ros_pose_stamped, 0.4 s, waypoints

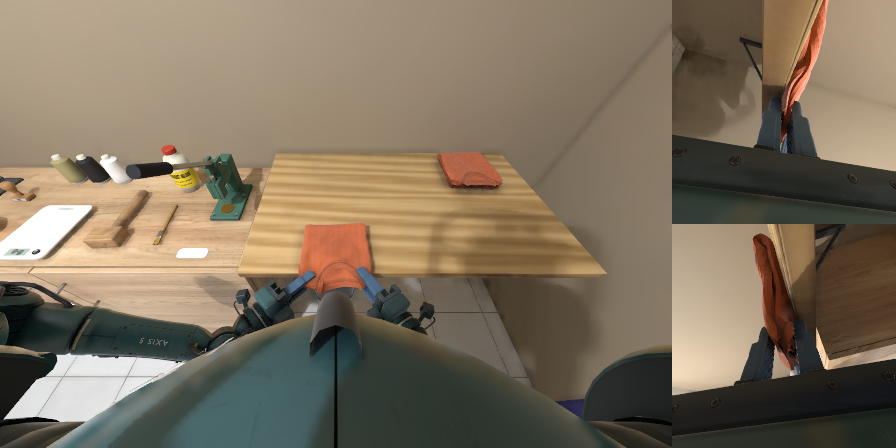R 360 -60 806, 86 51 -7, -8 0 -100, 22. L 360 63 795, 71 -71 -6, 6 -1 100, 8. Base. Head 0 49. Camera 107 0 1278, 66 0 -75, 0 -100 0
right_pose: {position: {x: 0.3596, y: -0.0604, z: 0.8057}, orientation: {x: -0.626, y: 0.375, z: -0.326, w: 0.601}}
right_gripper: {position: 0.0224}
left_pose: {position: {x: 0.3599, y: 0.0634, z: 0.7951}, orientation: {x: 0.666, y: 0.290, z: 0.251, w: 0.640}}
left_gripper: {position: 0.0080}
base: {forward: 0.0000, left: 0.0000, turn_left: 0.000}
head: {pan: -0.001, tilt: 0.851}

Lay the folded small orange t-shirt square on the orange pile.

right_pose: {position: {x: 0.3588, y: -0.0598, z: 0.7962}, orientation: {x: -0.627, y: 0.375, z: -0.325, w: 0.601}}
right_gripper: {position: 0.0072}
left_pose: {position: {x: 0.3599, y: 0.0633, z: 0.7948}, orientation: {x: 0.667, y: 0.291, z: 0.250, w: 0.639}}
left_gripper: {position: 0.0070}
base: {forward: 0.0002, left: 0.0000, turn_left: 0.000}
